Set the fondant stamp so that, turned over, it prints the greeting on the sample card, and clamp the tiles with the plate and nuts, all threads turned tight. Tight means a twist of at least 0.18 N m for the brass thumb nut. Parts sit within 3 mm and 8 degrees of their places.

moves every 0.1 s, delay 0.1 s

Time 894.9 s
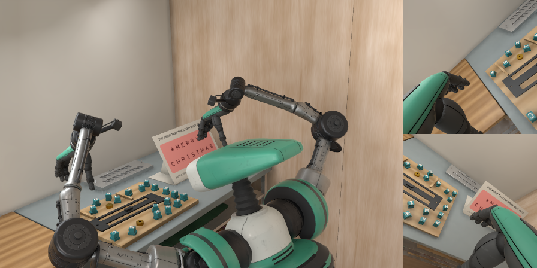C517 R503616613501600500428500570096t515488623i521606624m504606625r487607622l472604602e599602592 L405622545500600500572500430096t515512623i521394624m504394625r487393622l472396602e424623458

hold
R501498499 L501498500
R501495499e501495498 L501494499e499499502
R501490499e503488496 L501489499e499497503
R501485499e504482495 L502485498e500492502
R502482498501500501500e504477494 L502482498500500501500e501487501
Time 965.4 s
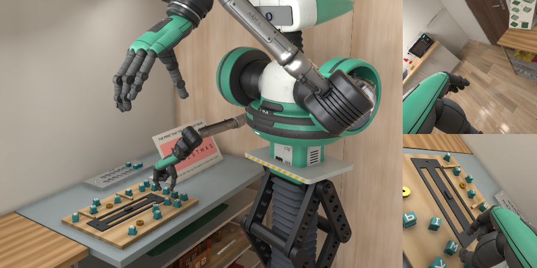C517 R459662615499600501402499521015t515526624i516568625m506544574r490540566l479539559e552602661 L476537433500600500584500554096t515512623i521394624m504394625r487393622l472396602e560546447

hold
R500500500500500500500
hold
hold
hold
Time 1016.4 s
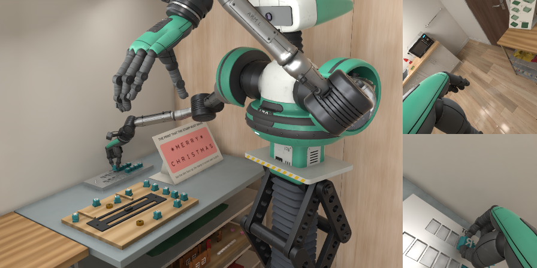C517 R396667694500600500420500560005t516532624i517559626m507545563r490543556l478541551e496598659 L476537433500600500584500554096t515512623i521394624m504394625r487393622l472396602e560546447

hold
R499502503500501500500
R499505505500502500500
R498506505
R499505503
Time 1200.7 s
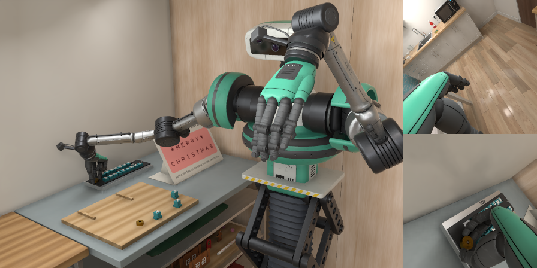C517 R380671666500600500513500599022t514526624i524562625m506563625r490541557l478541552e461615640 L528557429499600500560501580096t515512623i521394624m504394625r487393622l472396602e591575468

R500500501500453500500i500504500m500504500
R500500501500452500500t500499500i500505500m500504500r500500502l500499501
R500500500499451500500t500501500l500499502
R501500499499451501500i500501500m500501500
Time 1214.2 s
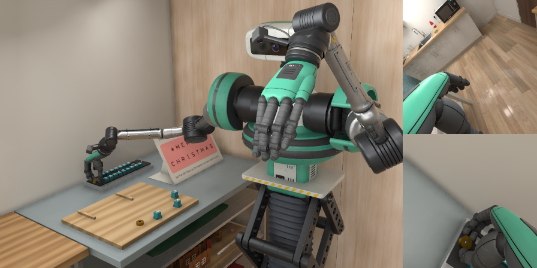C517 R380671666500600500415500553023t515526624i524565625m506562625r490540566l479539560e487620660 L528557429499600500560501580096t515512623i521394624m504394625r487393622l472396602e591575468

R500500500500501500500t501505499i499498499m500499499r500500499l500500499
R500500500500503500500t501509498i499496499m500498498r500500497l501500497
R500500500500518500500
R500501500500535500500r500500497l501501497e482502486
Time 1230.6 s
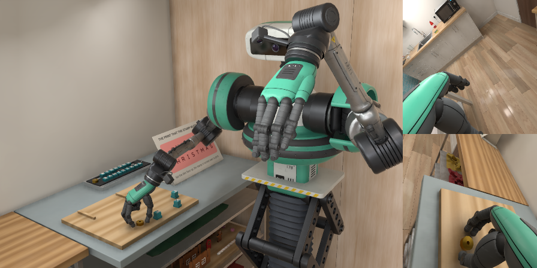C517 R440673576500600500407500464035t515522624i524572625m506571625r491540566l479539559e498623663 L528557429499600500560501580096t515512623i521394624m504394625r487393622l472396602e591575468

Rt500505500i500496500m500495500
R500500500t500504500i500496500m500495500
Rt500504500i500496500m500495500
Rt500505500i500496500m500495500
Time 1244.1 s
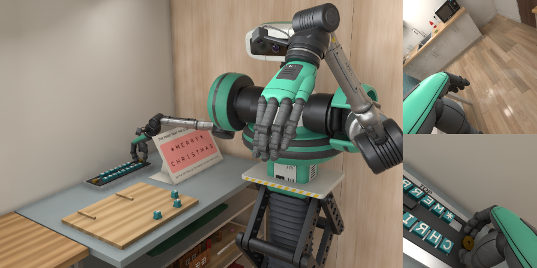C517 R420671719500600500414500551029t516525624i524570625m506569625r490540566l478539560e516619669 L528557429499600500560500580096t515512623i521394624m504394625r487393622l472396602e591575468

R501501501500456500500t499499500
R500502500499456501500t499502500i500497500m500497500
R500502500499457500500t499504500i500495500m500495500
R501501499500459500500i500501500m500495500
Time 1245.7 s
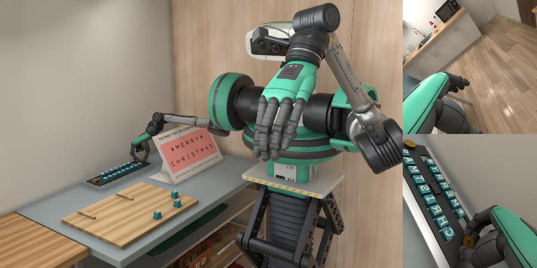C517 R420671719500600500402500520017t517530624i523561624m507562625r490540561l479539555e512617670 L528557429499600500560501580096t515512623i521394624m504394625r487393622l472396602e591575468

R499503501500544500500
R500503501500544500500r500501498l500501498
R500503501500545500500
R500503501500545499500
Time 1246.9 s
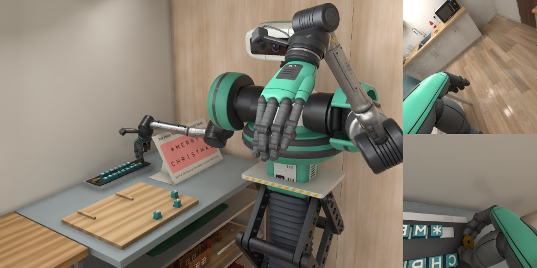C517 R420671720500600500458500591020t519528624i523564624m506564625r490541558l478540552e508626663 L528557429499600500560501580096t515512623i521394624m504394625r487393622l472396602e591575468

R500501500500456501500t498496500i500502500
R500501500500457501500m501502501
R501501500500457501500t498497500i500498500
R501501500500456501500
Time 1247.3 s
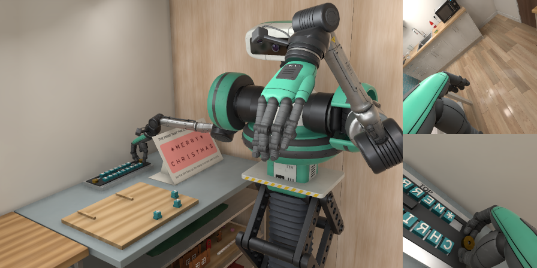C517 R420671719500600500414500551026t517525624i523566624m507566625r490541558l478540552e515621667 L528557429499600500560500580096t515512623i521394624m504394625r487393622l472396602e591575468

R501501500499456501500m500502501
R500501500499456501500t498500501i500502501m500499501r500500508l501499507
R500501500500456500500t498503501i500499502m500496501
R500501500500459500500m500496500
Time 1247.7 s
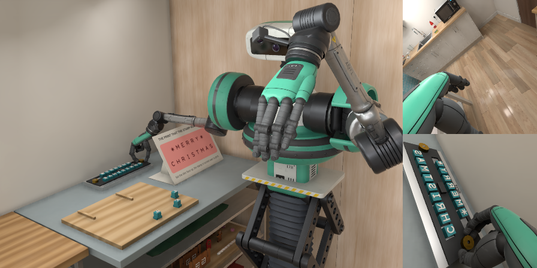C517 R421671719500600500400500493026t516524624i523565625m507565625r491540562l479539556e510616670 L528557429499600500560501580096t515512623i521394624m504394625r487393622l472396602e591575468

R500501499500473500500t499505500i500495500m500495500
Rt499501500i500493500m500494500
R500502500500499500500i500494500m499500500
Ri500494499m500501499
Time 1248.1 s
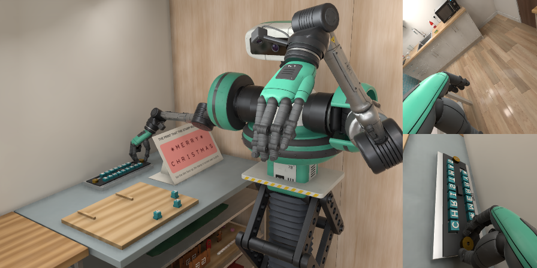C517 R420671719499600500407500462020t516525625i523560626m507561626r490541566l479539559e497610671 L528557429499600500560501580096t515512623i521394624m504394625r487393622l472396602e591575468

R501502501t500507499i500497499m500496499
R501502501500504499500t500513497i499495498m500492498r500500498l500500498
R501503501500518499500t501520495i498492497m499489496r500500497
R500503501500532500500t501520494l501500497
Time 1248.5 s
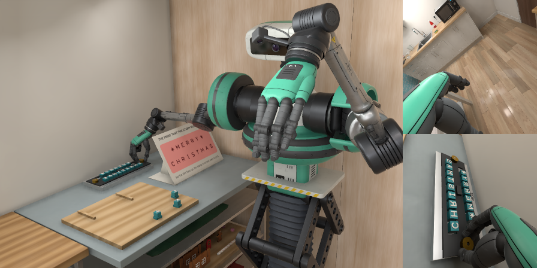C517 R420671719500600500406500466018t516526625i524558626m507561626r490541564l479539558e498610671 L528557429499600500560500580096t515512623i521394624m504394625r487393622l472396602e591575468

R501503501500541500500i498492497m499490496r500500497
R500503502500544500500l501501498
R500503502499544500500t503518495i499491497r499500497l500500498e526511496
R501503502500544500500
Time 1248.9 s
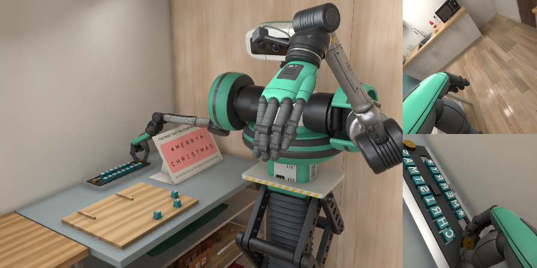C517 R420671719500600500402500521016t515528624i523558625m506561626r491541561l479540555e512616670 L528557429499600500560501580096t515512623i521394624m504394625r487393622l472396602e591575468

R501503501500544500500r500500497l500500498
R502503501500545500500
R502503501500545500500
R502503501500545499500r500501498l500501498
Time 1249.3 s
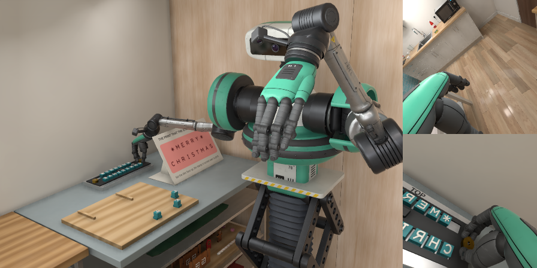C517 R420671720499600500431499572015t515528624i524557626m506561626r490541558l479540553e516620668 L528557429499600500560501580096t515512623i521394624m504394625r487393622l472396602e591575468

R502503501499544499500
R502503500499542499500t501513496i498494497m500492497
R503503500500528499500t500505499i499498499m500497499r500500501l500500501
Rt500499500i500501500m500501500r500499501
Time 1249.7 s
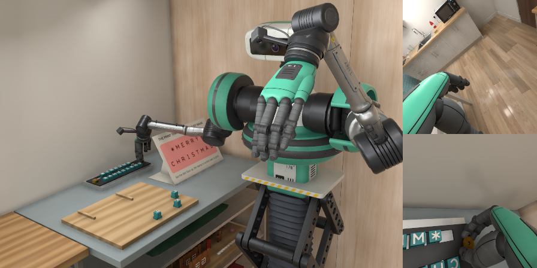C517 R420671720499600500481500598016t516529624i524558625m506562626r490541557l478540551e507624664 L528557429499600500560501580096t515512623i521394624m504394625r487393622l472396602e591575468

R503503499500503499500t500498500
Rt500498500i500501500m500501500l500499501
R502503500t500497500i500502500m500502500
Rt500495500i500506500m500506500r500500501
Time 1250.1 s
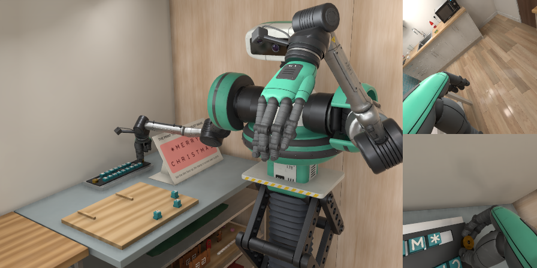C517 R420671720499600501485499599021t515526624i525560626m506564626r490540558l478540553e504625664 L528557429499600500560501580096t515512623i521394624m504394625r487393622l472396602e591575468

Rt500496500i500511500m500507500r500500504l500500503
Ri500512500m500506500r500499504l501500503
Ri499510500m500505500
Ri498507500m500503500r500500502l500500502
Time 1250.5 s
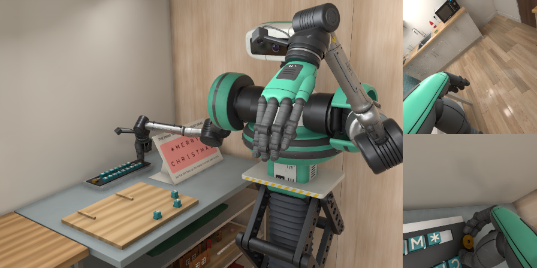C517 R420671720499600500485500599030t515524624i524569625m506570625r491540562l479539556e505625664 L528557429499600500560501580096t515512623i521394624m504394625r487393622l472396602e591575468

Rt499500500i499502500m500499500r499501504l500500504
Rt500504499i500499500l500500503
Rt501510499i500495500m500495499r500501500l501500500
Rt501516497i500491499m500493498r500500497l501500497
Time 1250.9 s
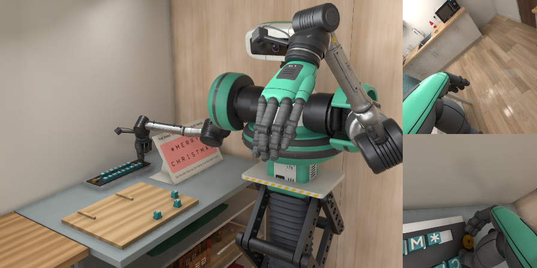C517 R420671720499600500485500599030t515526624i523572625m506570625r490540565l478539559e505625664 L528557429499600500560501580096t515512623i521394624m504394625r487393622l472396602e591575468

R500502500t501514497m500493498r500500497
Rt500510497m500496499r500500497l501500497e501496504
Rt500506499i500499500m500498500r500500497e503488510
Rt500497501i500503501m500502501l500500498e504481515
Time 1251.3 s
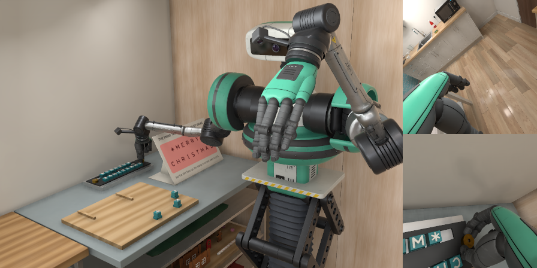C517 R420671719500600500485500599019t515532623i523565624m506566624r490540561l479539555e505624664 L528557428499600500560500580096t515512623i521394624m504394625r487393622l472396602e591575468

R500501503t500496501i500504501r500501499l500501499e504478515
Rr500501502l500500501e503478514
Rr500500503l500500503
Rr500500504l500499503
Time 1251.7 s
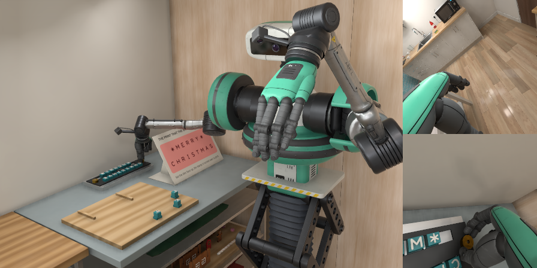C517 R420671720500600500485500599024t516528624i523568625m506568625r490541561l479540555e506616670 L528557429499600500560501580096t515512623i521394624m504394625r487393622l472396602e591575468

Rm500501500l500500503
hold
Rr500500501
hold
R500501500500493500500e506504499
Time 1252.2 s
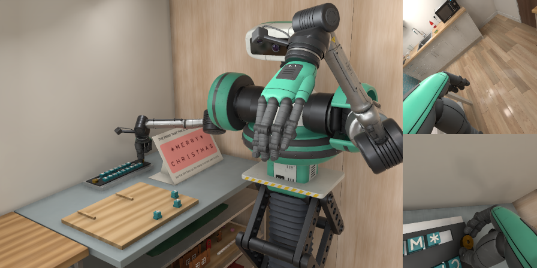C517 R420671720500600500485500599025t516528624i523568625m506568625r490541565l479540559e506615670 L528557429499600500560501580096t515512623i521394624m504394625r487393622l472396602e591575468

R500501500500476500500e517514495
R500501500500461500500e525514495
R501501501500455501500e524512495
R501501500500454501500e518504499
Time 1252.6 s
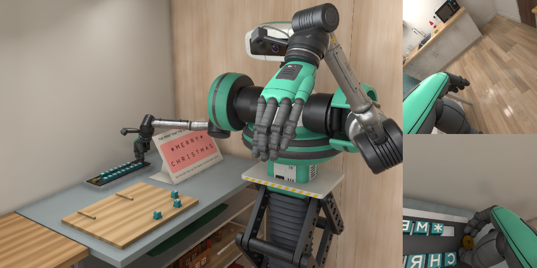C517 R420671720500600500451500587026t516527624i523569625m506568625r490541565l479540559e512619669 L528557429499600500560500580096t515512623i521394624m504394625r487393622l472396602e591575468

R500501500500455501500t499498500e509504498
R500501500500455501500
R500501500500455501500
R501500500500455501500
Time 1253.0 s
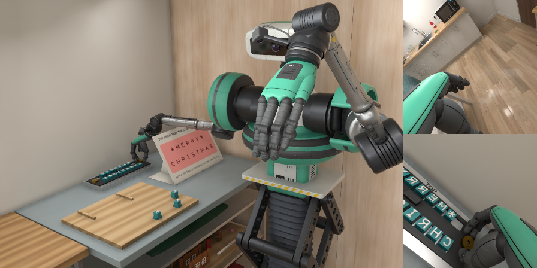C517 R420671719500600500409500542027t516526624i523569625m506568625r490541565l479540559e516619669 L528557429499600500560501580096t515512623i521394624m504394625r487393622l472396602e591575468

R500500500500454501500
R500501501500456501500t500505500i500498500m500498500
R500501500500460500500t500511498i500495499m500496499r500500498l500500499
R500501500500464500500t500516496i499493499m500493498r500500497l501500497
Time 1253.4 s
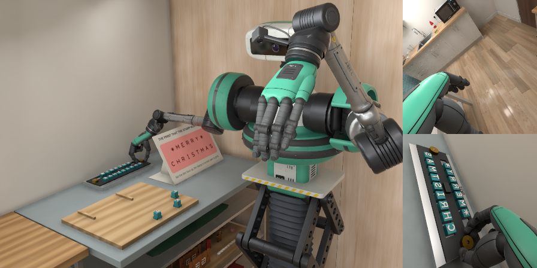C517 R421671720500600500402500483025t517528624i523568625m506567625r490541565l479540559e507614671 L528557429499600500560501580096t515512623i521394624m504394625r487393622l472396602e591575468

R499500499500476501500t499515496i499494499m500494498
Rt498514496i500495499m500494498r500500497l501501498
Rr500500497l500500498
Rl500500498
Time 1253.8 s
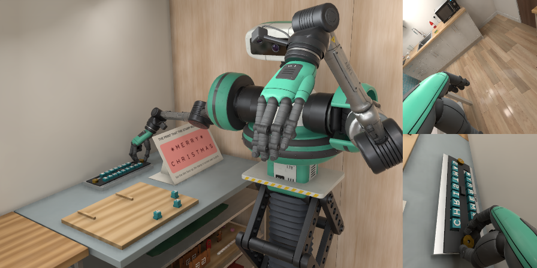C517 R421671719499600500410499457017t518531624i523563625m506564624r490541561l479540555e494608671 L528557429499600500561501580096t515512623i521394624m504394625r487393622l472396602e591575468

Rr500500497l500500498
R498500500500502500500l500501498
R498501500500513499500r499501498l500501498
R498501501501526499500
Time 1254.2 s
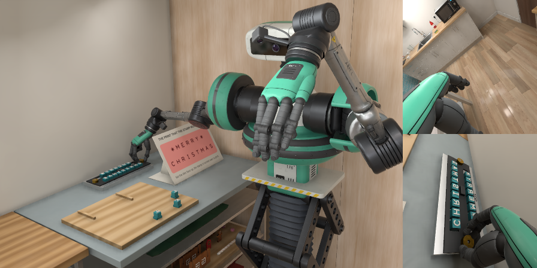C517 R421671719499600500409499459017t518531624i524563624m506564624r490541558l479541553e494608671 L528557429499600500560501580096t515512623i521394624m504394625r487393622l472396602e591575468

R498501500501536500500r500501499l500501499
R497501500500542501500t501515495i499497499r500501499l500501499
R497501500500545501500e534516496
R497502500500545501500r500501499e522520490
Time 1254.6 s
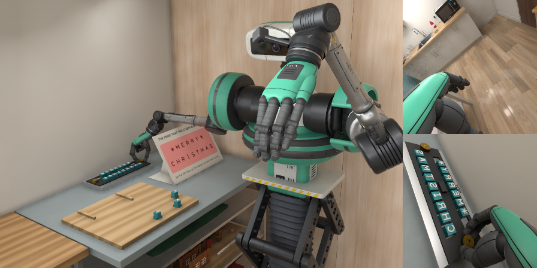C517 R421671719501600500400501507017t516531624i524563624m507565624r490542557l478542551e510615671 L529557429499600500560501580096t515512623i521394624m504394625r487393622l472396602e591575468

R497501501500545501500
R498501501500546501500e503517489
R498502502501546500500
R498502502501546500500
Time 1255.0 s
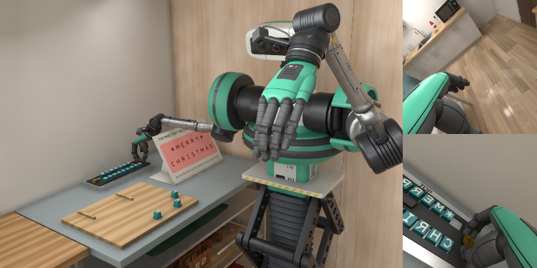C517 R421671719500600499423500564017t516532624i523563624m506565624r490543556l478542551e516622667 L528557429499600500560501580096t515512623i521394624m504394625r487393622l472396602e591575468

R498501502501546499500
R499501502501546500500t503514495
R500501502501538500500t502508498i500498500m500497499
R500501502501521500500t500501500i500499500m500499500
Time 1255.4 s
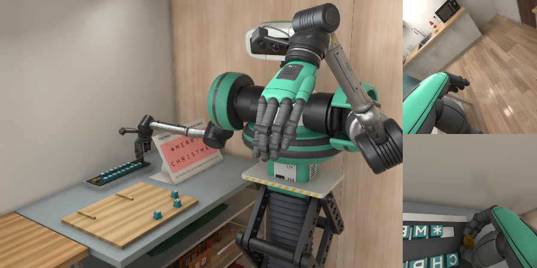C517 R420671720499600499474501596017t516532623i523563624m506565624r490543556l478542551e508626663 L528557429499600500560501580096t515512623i521394624m504394625r487393622l472396602e591575468

R500501502501499499500t499499500i500501500m500501500
R500501501501477499500t500499500i500502500m500502500
R501501501501463500500t500498500i500503500m500503500
R501500501500456501500i500503500
